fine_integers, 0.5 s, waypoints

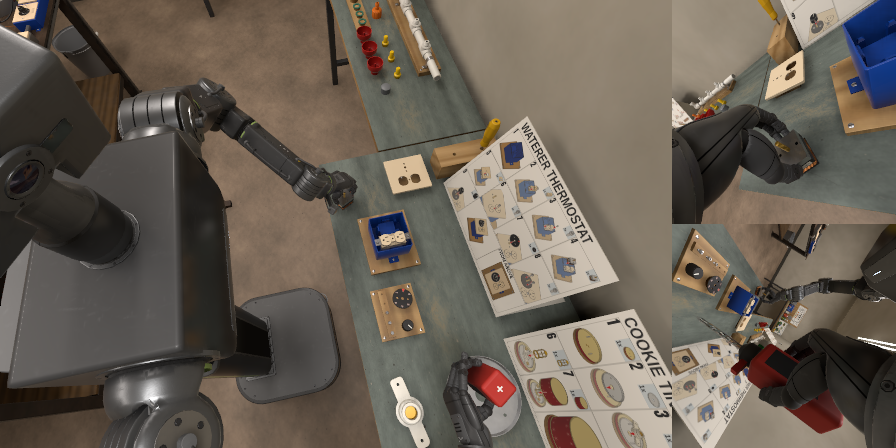R 494 -229 291, 79 56 -26, -58 82 0, 36, tips 19 10 104, 17 59 106, 2 57 106, -10 55 102, -24 83 88. L 357 295 49, -1 0 -100, -87 -50 0, 39, tips 13 -13 105, 20 -64 105, 5 -65 105, -8 -35 50, -18 -34 45. Base. Camera 286 -184 953, 3 40 -92, 98 -20 -6
49448,-22864,29142,-5635,17700,4302,3552,1926,1026,10428,1705,5949,10597,243,5727,10573,-1010,5545,10173,-2426,8296,8823,35728,29542,4947,27176,-15756,-89,3891,1261,-1298,10455,1983,-6433,10519,542,-6465,10483,-830,-3500,4985,-1827,-3408,4526,0,0,0

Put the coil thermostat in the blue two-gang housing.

49406,-22860,29210,-5642,17704,4292,2089,1536,3797,9772,1684,4541,10222,317,4807,10271,-1056,5198,10114,-2417,8300,8820,38926,25378,12799,24662,-19480,-103,2356,1449,-4112,9656,1904,-4917,10237,491,-5154,10107,-830,-3621,4758,-1844,-3522,4352,2,10,-2
